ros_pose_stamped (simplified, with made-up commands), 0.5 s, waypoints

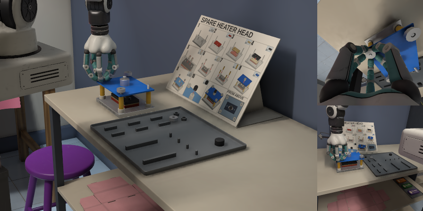R 522 282 94, 0 0 -100, -12 -99 0, 26, tips 0 -21 147, 21 -8 147, 13 17 147, -10 17 146, -19 -5 147. Base. Camera -484 -1125 645, 63 69 -36, 74 -67 1
pose: {position: {x: 0.5218, y: 0.2817, z: 0.0938}, orientation: {x: 0.998, y: -0.062, z: 0.002, w: 0.001}}
gripper: {position: 0.0259}
thumb: {thumb_x: 0.0000, thumb_y: -0.0214, thumb_z: 0.1468}
index: {index_x: 0.0208, index_y: -0.0077, index_z: 0.1470}
middle: {middle_x: 0.0134, middle_y: 0.0169, middle_z: 0.1468}
ring: {ring_x: -0.0099, ring_y: 0.0173, ring_z: 0.1455}
little: {little_x: -0.0194, little_y: -0.0053, little_z: 0.1465}
base: {forward: 0.0000, left: 0.0000, turn_left: 0.000}

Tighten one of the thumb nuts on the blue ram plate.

pose: {position: {x: 0.5222, y: 0.2826, z: 0.0943}, orientation: {x: 0.925, y: 0.380, z: 0.001, w: 0.001}}
gripper: {position: 0.0353}
thumb: {thumb_x: 0.0000, thumb_y: -0.0261, thumb_z: 0.1461}
index: {index_x: 0.0237, index_y: -0.0078, index_z: 0.1470}
middle: {middle_x: 0.0150, middle_y: 0.0209, middle_z: 0.1461}
ring: {ring_x: -0.0136, ring_y: 0.0210, ring_z: 0.1459}
little: {little_x: -0.0249, little_y: -0.0077, little_z: 0.1471}
base: {forward: 0.0001, left: 0.0001, turn_left: 0.000}
